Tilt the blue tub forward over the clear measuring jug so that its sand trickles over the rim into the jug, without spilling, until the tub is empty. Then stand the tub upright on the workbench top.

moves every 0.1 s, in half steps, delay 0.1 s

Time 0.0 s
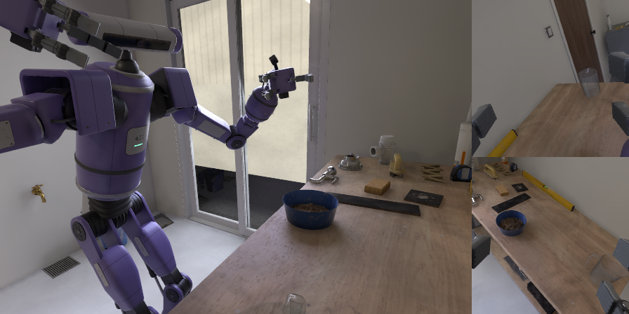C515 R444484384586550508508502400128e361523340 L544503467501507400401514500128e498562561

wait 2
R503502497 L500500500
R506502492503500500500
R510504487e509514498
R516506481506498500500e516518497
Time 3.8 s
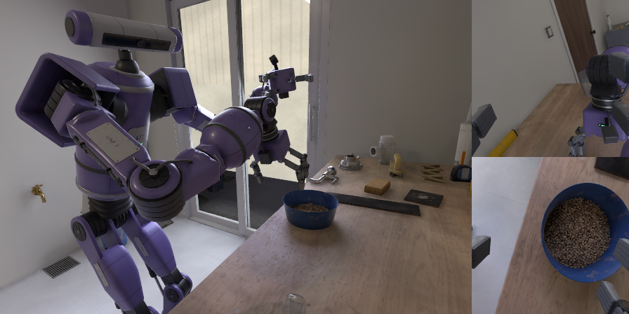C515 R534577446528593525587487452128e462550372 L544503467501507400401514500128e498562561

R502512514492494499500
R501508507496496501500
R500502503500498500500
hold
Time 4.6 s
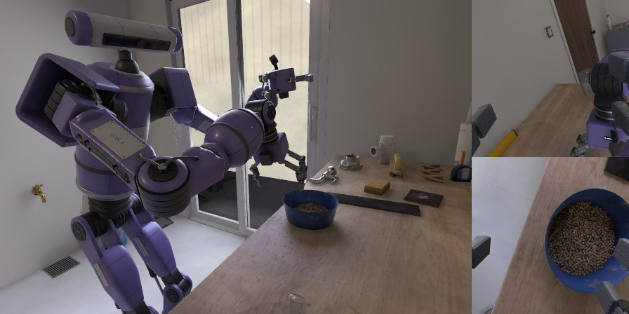C515 R534580448527594522589484457128e465549375 L544503467501507400401514500128e498562561

R508526506500500500460
R511536509
R513544512
R515546511500500500460
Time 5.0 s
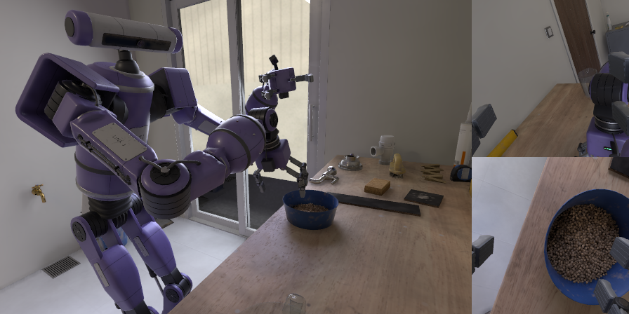C515 R536587450527594521589485457108e465552377 L544503467501507400401514500128e498562561

R512544511500500500460
R511540509500500500460
R508530506499500498461
R505518503
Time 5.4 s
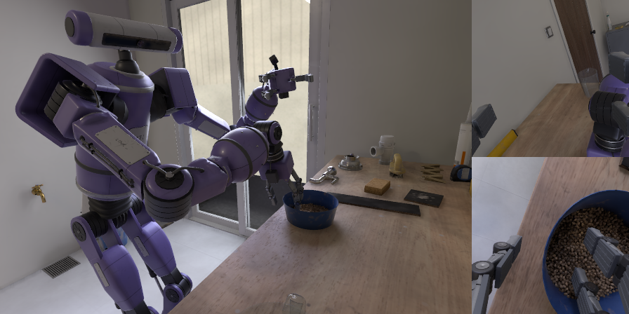C515 R539596452526594521589485457052e465555380 L544503467501507400401514500128e498562561

hold
R500502500
R500500500500500500460
R500500500500500500460
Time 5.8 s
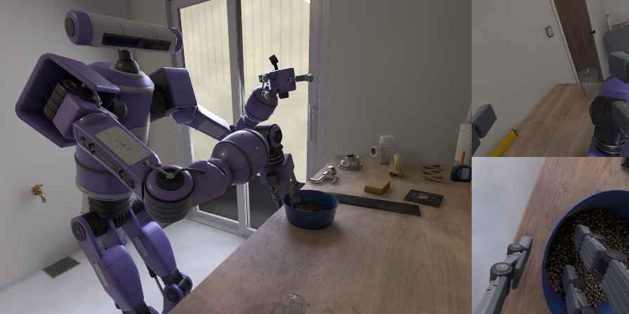C515 R539597452527594521589484457038e465555380 L544503467501507400401514500128e498562561

R500500500500500500462
hold
hold
R500500500501500502500
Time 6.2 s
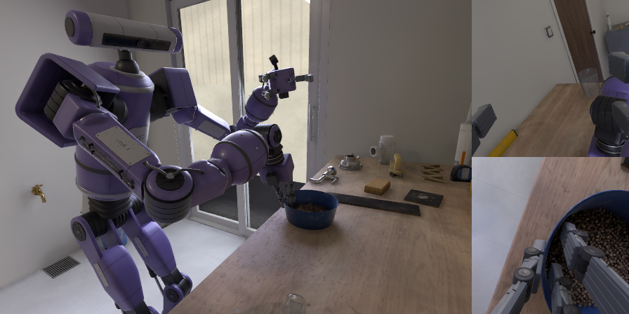C515 R539597452527594521589483457014e465555380 L544503467501507400401514500128e498562561

hold
hold
hold
R500492500
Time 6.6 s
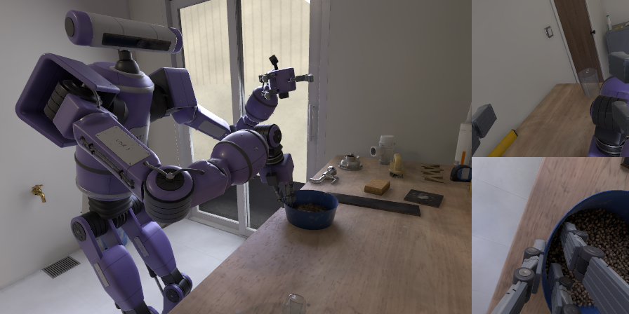C515 R539597452527594521589483457014e465555380 L544503467501507400401514500128e498562561

R500480500
R500462497504506502500
R502444496503512500500
R499434493504518502500
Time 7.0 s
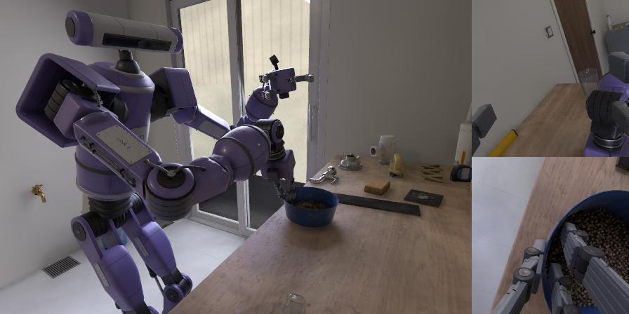C515 R539590452525594522587488453014e466552380 L544503467501507400401514500128e498562561

R501434492508522503500
R500442487510522505500
R501446483510524505500e502492496
R500448479510524505500
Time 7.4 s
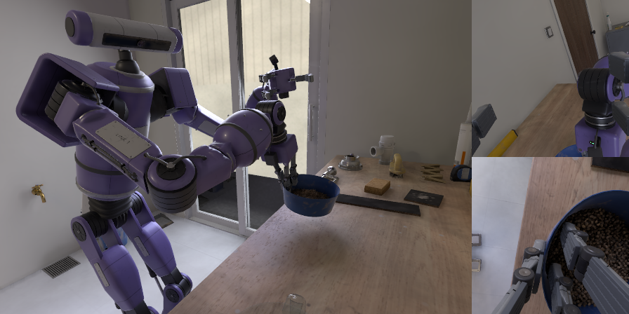C515 R539578449524594525578497437014e468549379 L544503467501507400401514500128e498562561

R498450476510524505500
R498450470510524502500
R498452467510524502500
R497454463511524504500
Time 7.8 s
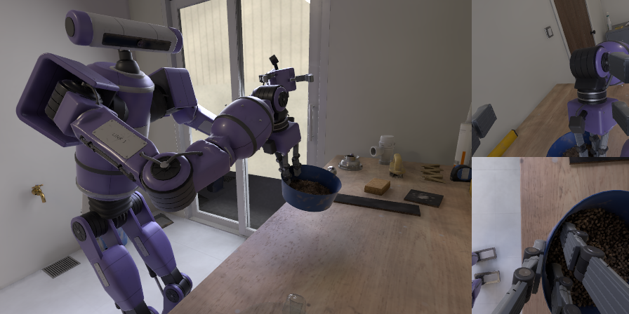C515 R539569444524593528567505426014e467547377 L544503467501507400401514500128e498562561

R497456460510524502500
R498456454510524502500
R497458450511524501500
R494458444511524501500
